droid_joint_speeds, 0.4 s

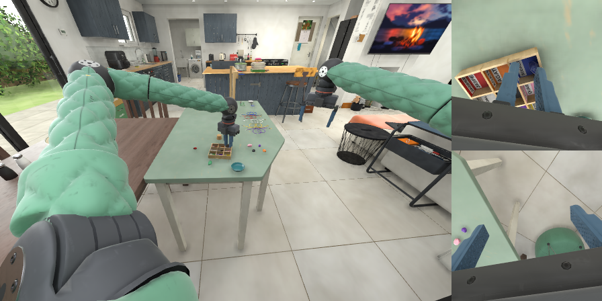R joints 100 4 -87 61 97 -97 58, 909 159 190, 0 0 -100, 0 -100 0, 110. L joints -44 114 34 109 102 -72 35, 694 502 35, 0 0 -100, 4 -100 0, 21. Torso joints 451. Camera 132 62 469, 64 53 -56, 63 -78 0

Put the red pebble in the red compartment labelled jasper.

[0.00, 0.00, 0.00, -0.01, 0.00, 0.00, 0.00, 0.00, 0.04, -0.01, 0.00, 0.00, 0.02, -0.04, -0.01, 0.80, 0.000]
